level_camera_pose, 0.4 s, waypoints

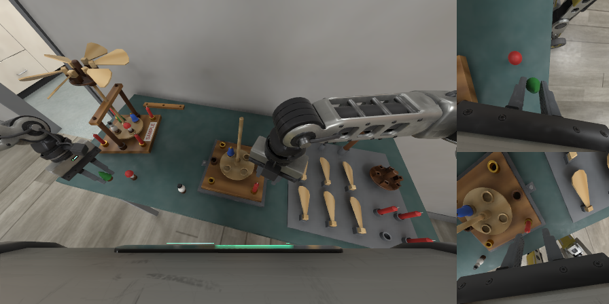R 106 384 171, 0 100 1, 87 1 -50, 34. L -408 467 208, 31 94 -13, -39 0 -92, 24. Base. Head 0 57. Camera 1334, 0 84 55, 100 0 0
R526596293500600501587501450034 L398617302531594487461500408024 B500500500 E500500

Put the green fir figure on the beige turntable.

R540575292500600501587500450034 L421610300532594488465500406014
